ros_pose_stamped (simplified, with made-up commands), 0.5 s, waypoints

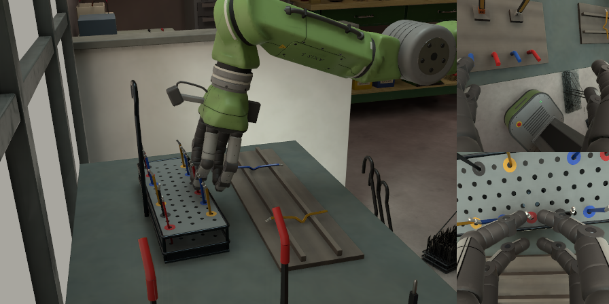R 591 -450 64, 23 -13 -97, -54 -84 -1, 10, tips 18 -14 147, 18 13 147, -18 12 146, -18 -12 146. L 602 37 140, 11 -58 -81, -59 -69 41, 126, tips 18 74 147, 18 -74 147, -18 -74 147, -18 74 147. Base. Camera 1067 92 394, -65 -67 -37, -71 70 -3
right_pose: {position: {x: 0.5911, y: -0.4497, z: 0.0639}, orientation: {x: 0.951, y: -0.279, z: 0.128, w: 0.030}}
right_gripper: {position: 0.0103}
right_thumb: {thumb_x: 0.0181, thumb_y: -0.0136, thumb_z: 0.1468}
right_index: {index_x: 0.0184, index_y: 0.0127, index_z: 0.1468}
right_middle: {middle_x: -0.0184, middle_y: 0.0121, middle_z: 0.1461}
right_ring: {ring_x: -0.0184, ring_y: -0.0121, ring_z: 0.1463}
left_pose: {position: {x: 0.6017, y: 0.0375, z: 0.1400}, orientation: {x: 0.909, y: -0.280, z: 0.146, w: 0.272}}
left_gripper: {position: 0.1261}
left_thumb: {thumb_x: 0.0184, thumb_y: 0.0740, thumb_z: 0.1466}
left_index: {index_x: 0.0184, index_y: -0.0741, index_z: 0.1465}
left_middle: {middle_x: -0.0184, middle_y: -0.0741, middle_z: 0.1465}
left_ring: {ring_x: -0.0184, ring_y: 0.0741, ring_z: 0.1465}
base: {forward: 0.0000, left: 0.0000, turn_left: 0.000}

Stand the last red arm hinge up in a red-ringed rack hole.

right_pose: {position: {x: 0.5818, y: -0.4444, z: 0.0734}, orientation: {x: 0.951, y: -0.279, z: 0.132, w: 0.031}}
right_gripper: {position: 0.0120}
right_thumb: {thumb_x: 0.0181, thumb_y: -0.0142, thumb_z: 0.1468}
right_index: {index_x: 0.0184, index_y: 0.0139, index_z: 0.1468}
right_middle: {middle_x: -0.0184, middle_y: 0.0145, middle_z: 0.1461}
right_ring: {ring_x: -0.0184, ring_y: -0.0133, ring_z: 0.1464}
left_pose: {position: {x: 0.6016, y: 0.0375, z: 0.1401}, orientation: {x: 0.909, y: -0.280, z: 0.146, w: 0.272}}
